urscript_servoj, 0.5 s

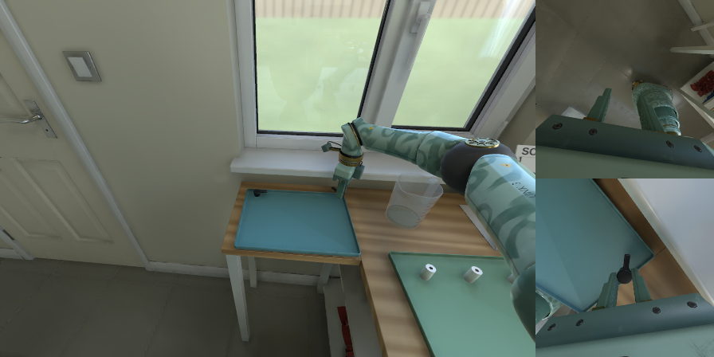R joints 93 50 -100 52 -111 90 -57, 579 -488 74, 0 0 -100, 52 -86 0, 24. L joints 83 81 -62 118 138 -127 81, 401 403 227, 0 1 -100, -1 -100 -1, 46. Torso joints 284. Base. Head -24 37. Camera 167 -35 553, 73 -33 -60, -41 -91 0
servoj([1.6157, 0.8781, -1.7368, 0.9004, -1.9355, 1.5711, -0.9920]) # right
rq_move(199) # right
servoj([1.4475, 1.4101, -1.0750, 2.0514, 2.4091, -2.2208, 1.4185]) # left
rq_move(149) # left
set_torso([0.284])
set_base([0.000, 0.000, 0.0000])
set_head([-0.4209, 0.6477])

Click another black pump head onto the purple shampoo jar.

servoj([1.6952, 0.9161, -1.7017, 0.9606, -2.0201, 1.7077, -0.2099]) # right
rq_move(255) # right
set_base([0.000, 0.000, -0.0003])
set_head([-0.4196, 0.6476])
